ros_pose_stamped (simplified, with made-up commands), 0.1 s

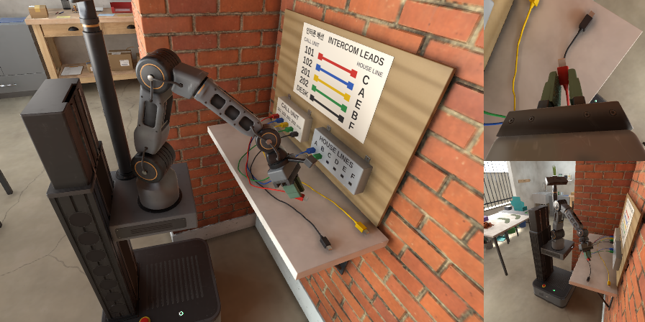R 464 -240 103, 43 -39 -81, -67 -74 0, 17. Base. Camera 116 -806 679, 24 77 -59, 96 -26 5
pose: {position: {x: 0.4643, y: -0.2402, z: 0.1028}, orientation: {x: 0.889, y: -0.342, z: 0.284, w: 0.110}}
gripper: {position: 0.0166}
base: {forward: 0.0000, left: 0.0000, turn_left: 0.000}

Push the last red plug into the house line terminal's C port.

pose: {position: {x: 0.4941, y: -0.2119, z: 0.1118}, orientation: {x: 0.930, y: -0.203, z: 0.298, w: 0.065}}
gripper: {position: 0.0000}
